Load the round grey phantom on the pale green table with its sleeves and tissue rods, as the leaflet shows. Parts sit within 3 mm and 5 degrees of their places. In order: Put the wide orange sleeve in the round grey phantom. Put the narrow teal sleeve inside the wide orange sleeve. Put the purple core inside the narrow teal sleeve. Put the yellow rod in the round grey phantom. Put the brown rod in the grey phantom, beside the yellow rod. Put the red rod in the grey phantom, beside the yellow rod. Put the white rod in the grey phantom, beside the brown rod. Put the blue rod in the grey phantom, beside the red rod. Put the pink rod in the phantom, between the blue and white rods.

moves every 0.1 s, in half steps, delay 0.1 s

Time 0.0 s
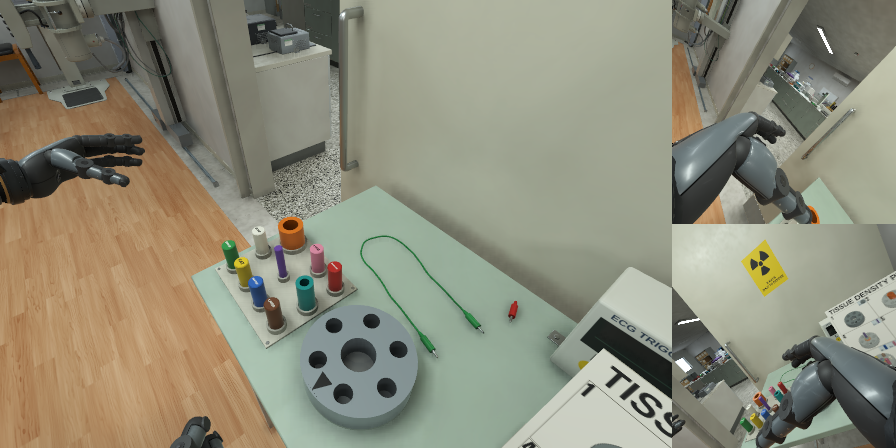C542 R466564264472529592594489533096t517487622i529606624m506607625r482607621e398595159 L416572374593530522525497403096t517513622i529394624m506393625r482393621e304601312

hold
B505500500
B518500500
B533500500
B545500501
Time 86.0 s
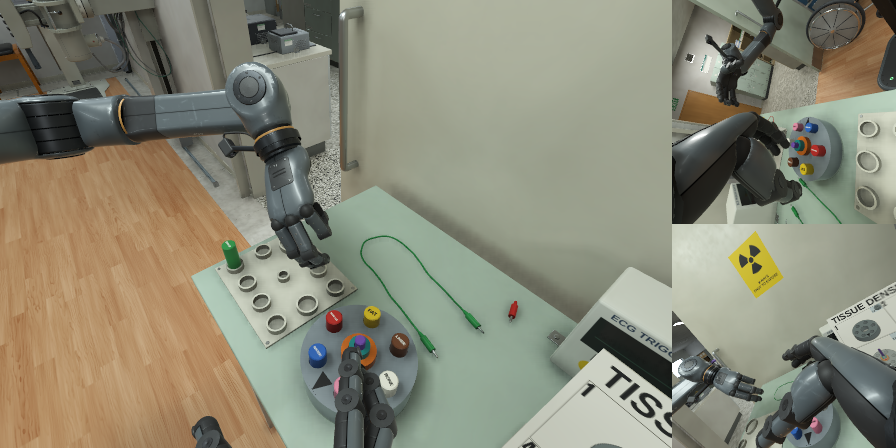C542 R493564277471529591594489533096t517487622i529606623m506607625r482607621e425595171 L493588345545589499501500600050t516487624i527420625m506420625r487460567e391556377

L499498510
hold
hold
hold
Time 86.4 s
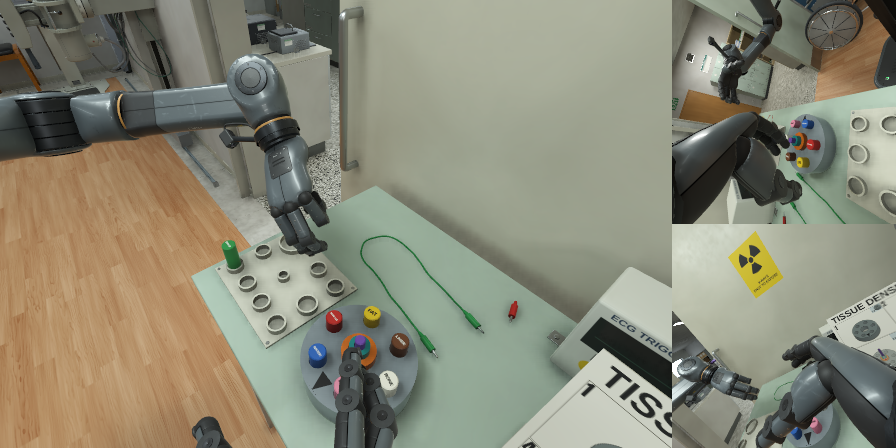C542 R493564277471529591594489533096t517487622i529606623m506607625r482607621e425595171 L493588346545589499501500600050t516487624i527420625m506420625r487460567e391556377

hold
hold
hold
hold
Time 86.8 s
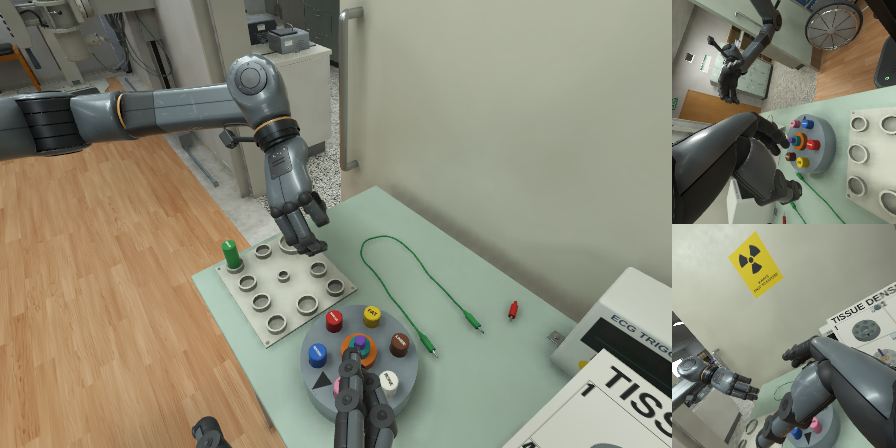C542 R493564277471529591594489533096t517487622i529606623m506607625r482607621e425595171 L493588346545589499501500600050t516487624i527420625m506420625r487460567e391556377

hold
hold
hold
hold
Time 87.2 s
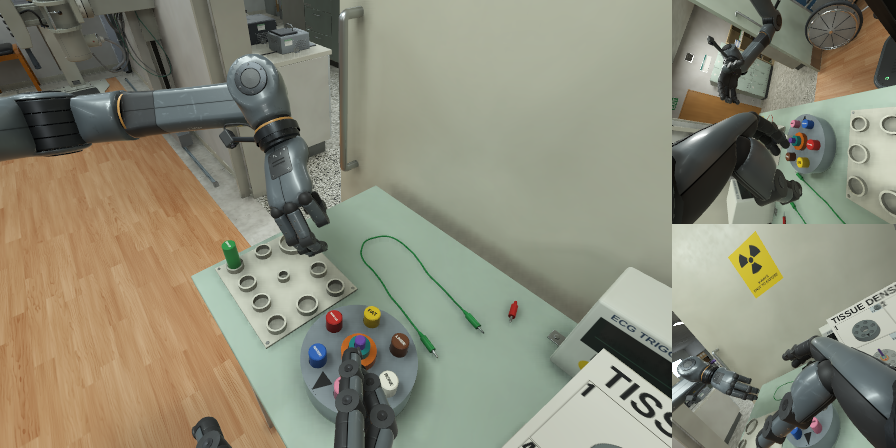C542 R493564277471529591594489533096t517487622i529606623m506607625r482607621e425595171 L493588346545589500501500600050t516487624i527420625m506420625r487460567e391556377

done
